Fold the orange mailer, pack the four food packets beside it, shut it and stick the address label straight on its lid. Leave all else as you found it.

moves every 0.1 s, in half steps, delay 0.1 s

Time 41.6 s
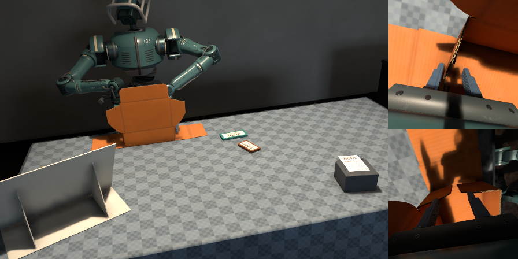C527 R400696667500600501483499599060e331647695 L460711674506594466401500483031e516628727

hold
L499502498498500501500
hold
hold
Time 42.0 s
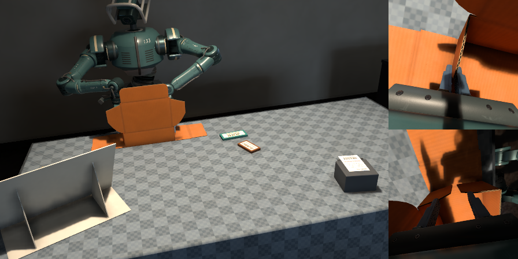C527 R400696667500600501483499599060e331647695 L460711674507592462402500483003e517629727

hold
R499512503 L499502498
R495494509 L499508498
R486474517502494499460e481484502 L499516498
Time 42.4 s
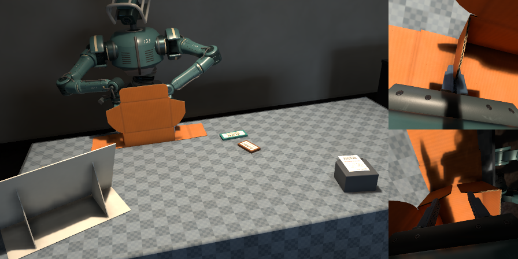C527 R399696668500600502483498599061e330647696 L460711674507592462401500483002e517629727

R461466516500468500460e458476509 L500522500
R436478512500440500460e440480521 L502526499
R425494502500428500460e434482528 L503528501
R421504488500426500460
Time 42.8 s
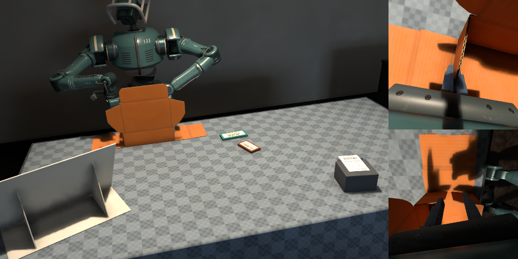C527 R389690671500600501454499589036e322643698 L460711673507592462402500483002e516629727

R426518479500426500500
R431530475500426500500
R434540474501426502500
R441550473500424500500
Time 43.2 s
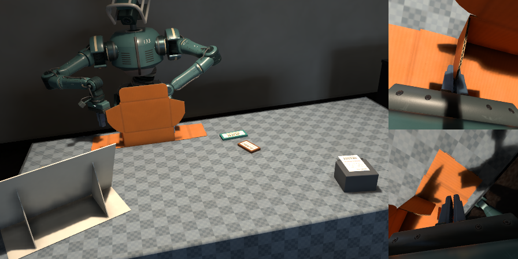C527 R371696666500600501410499544000e308641706 L460711673506592462402500483002e516629727

R447554473500424500500
R447556473498424501500
R447556473498426501500e486498513
R450554474500432500500e489500511
